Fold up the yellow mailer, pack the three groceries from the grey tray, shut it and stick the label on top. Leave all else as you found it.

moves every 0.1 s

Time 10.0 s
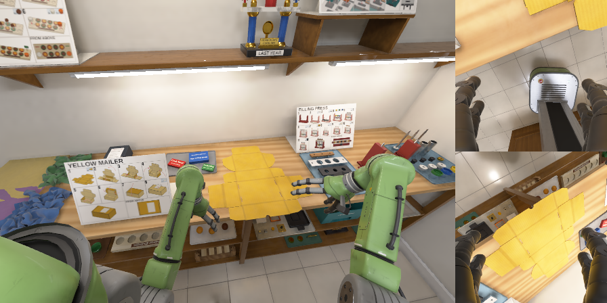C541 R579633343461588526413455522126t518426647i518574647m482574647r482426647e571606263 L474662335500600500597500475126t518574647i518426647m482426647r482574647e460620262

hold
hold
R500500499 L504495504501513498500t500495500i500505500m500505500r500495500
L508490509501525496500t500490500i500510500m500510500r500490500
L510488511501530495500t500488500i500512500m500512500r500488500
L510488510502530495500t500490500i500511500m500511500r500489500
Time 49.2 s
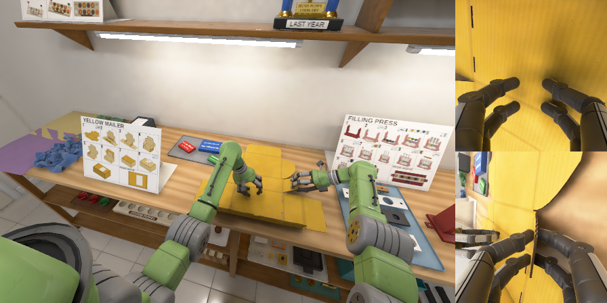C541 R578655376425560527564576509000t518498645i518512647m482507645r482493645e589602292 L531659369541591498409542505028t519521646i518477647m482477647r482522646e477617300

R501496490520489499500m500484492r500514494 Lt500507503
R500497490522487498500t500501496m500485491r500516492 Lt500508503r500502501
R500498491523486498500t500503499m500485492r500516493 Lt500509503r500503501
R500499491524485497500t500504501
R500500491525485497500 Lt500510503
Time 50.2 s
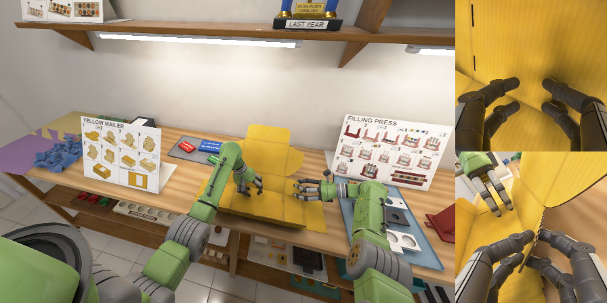C541 R579654368415539535545523586000t519498643i518514646m482498641r482483649e590615284 L531659370542591498409542505028t518521646i518477647m482477647r482523647e476618301

R498501495529487493500
R498501496524489494500m500507503
R498500497518492496500m500512504 Lt500511503
R499500498510496497500m500514505 Lt500511502
R498499500504498498500m500510503r500518492
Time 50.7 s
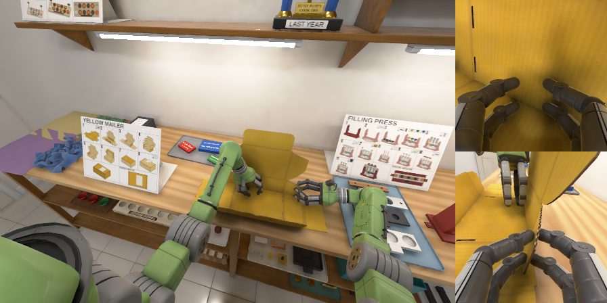C541 R579655366412532535532486594000t518498643i518514646m482507644r482489647e590617282 L531659370542591498409542505028t518522646i518477647m482477647r482523647e476617301

R498498500t500503499i501486495m500499500r499514494 Lt500511502
Ri501486495m500494498r499512495
hold
hold
Lr500502501
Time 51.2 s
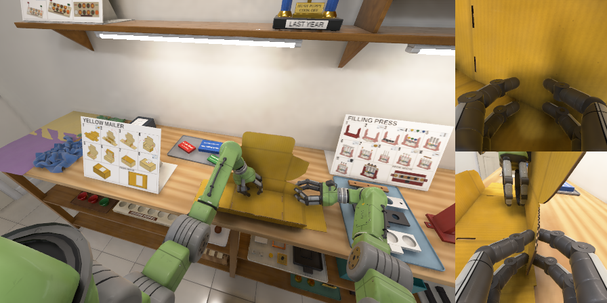C541 R578655365412532534531485594000t518498644i518513646m482506644r482490647e590617282 L531659370542591498409542505029t518522646i518477647m482477647r482523646e476618300

L496498496500501499500
L491481493501503499500
Rm500495498r500513495 L482466492504506498500t500508502r500500501
Rm500491497r500514494 L473458491507509497500t500497500r500498500
Rm500488495r500515493 L467461492509513496500t500492499r500498499
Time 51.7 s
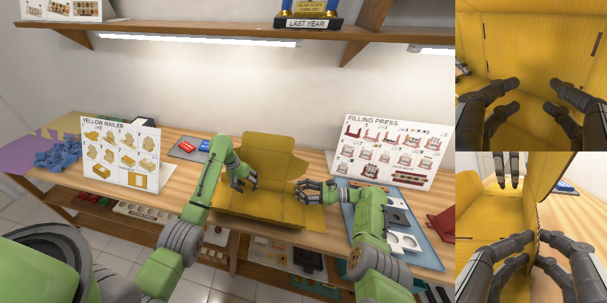C541 R578655365412532534531485594000t519498644i518513646m482505645r482490647e590617282 L523645366545590501412544517036t518530648i518477647m482477647r482524648e473615296

Rm500486493r500516492 L465466494510517496500t500492498
Rm500485492 L465474499510521497500
R499500500m500485491 L467482504511524497500
L469489507512526497500
L470494509512528496500
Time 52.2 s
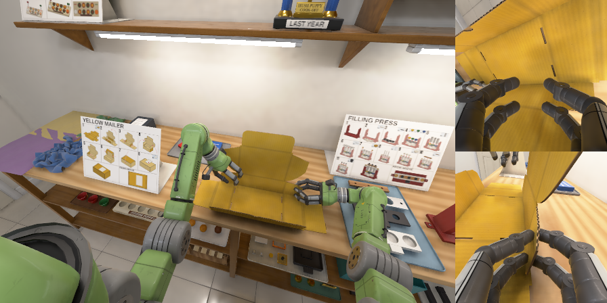C541 R578655366412532534531486594000t519498644i518513646m482504644r482489647e590617282 L506635367550586499431541560030t518523646i518477647m482477647r482523647e465612297

L470497510513528496500
L471497510514528496500e488491513
Re500501500 L473497511514528495500e488484512
L474497512514528495500e488482514
L479499516514528495500e490484521
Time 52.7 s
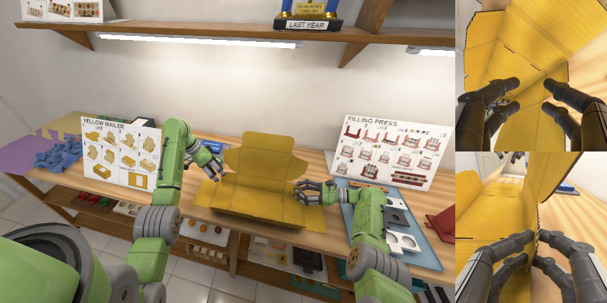C541 R578656366412532534531485594000t519498644i518512646m482504644r482489647e590618282 L492635373556582493476525594030t518523646i518477647m482477647r482523647e458607303

L487500523514528494500e493484530
L495502530513528493500e496484537
L502503535513528493500
L503501527510520495500
L502499512505509498500
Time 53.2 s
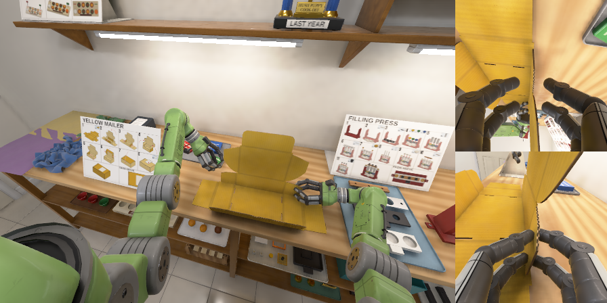C541 R578655365412533534531486594000t519498644i518512646m482504644r482489647e590618281 L490635387559578482522506597030t518523646i518477647m482477647r482523647e456597321

hold
hold
hold
hold
hold
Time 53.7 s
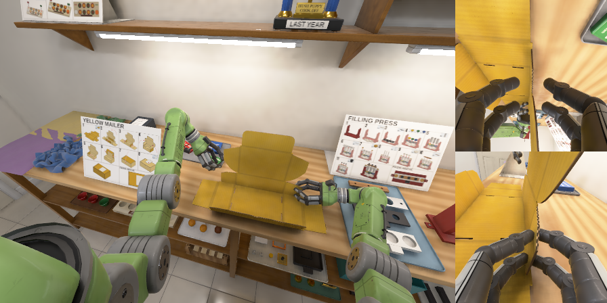C541 R578655365412532534531485594000t519498644i518512646m482504644r482489647e590618282 L490635388559579482522505597030t518523646i518477647m482477647r482523647e456597322

L501500500
hold
hold
hold
L503500500496499498500
L507503501492499495500
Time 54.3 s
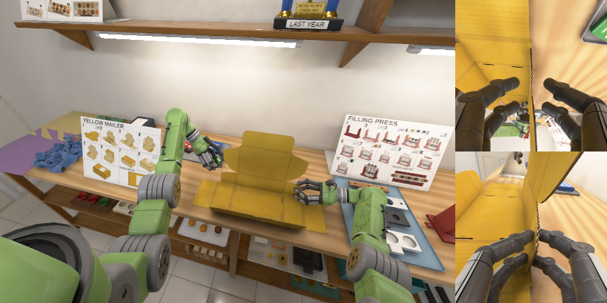C541 R578655365412532534531485594000t519498644i518513646m482504644r482489647e590618282 L491635388560578481521507597030t518523646i518477647m482477647r482523647e456597323

L513506498492499490500
L519509494495498486500
L521511492497498485500
L522512491497498485500
L521515491497498488500
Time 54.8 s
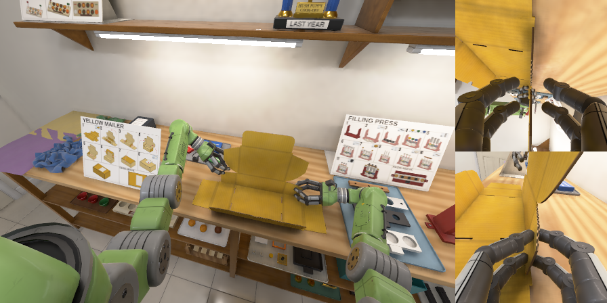C541 R578655365412532534531485594000t519498644i518512646m482504644r482489647e590618282 L502640386577559475522512597030t518523646i518477647m482477647r482523647e456601324

L519518492498499492500
L517520492499499495500
L515521492500499496500
L515521492500499497500
L515521492500499498500
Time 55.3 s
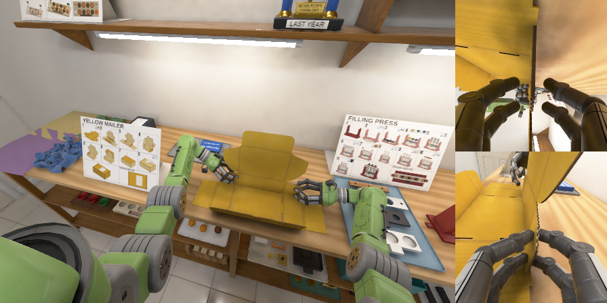C541 R578655365412532534531486594000t519498644i518512646m482504644r482489647e590618282 L511651383582551475521512597030t518523646i518477647m482477647r482523647e459610321

L509513495
L502504497500500499500
hold
hold
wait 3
L499498498
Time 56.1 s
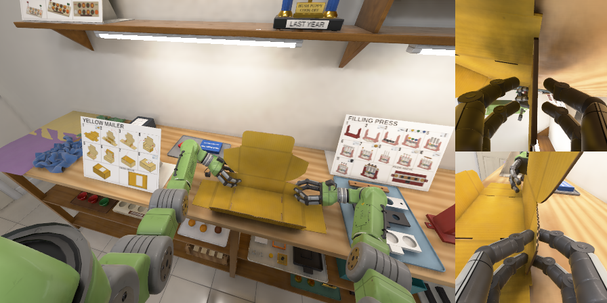C541 R578655365412532534531486594000t519498644i518512646m482504644r482489647e590618282 L514654382583550475521512597030t518523646i518477647m482477647r482523647e460612320

hold
hold
hold
Lt500496500i500505500m500505500r500495500
hold
Lt500496500i500505500m500505500r500495500
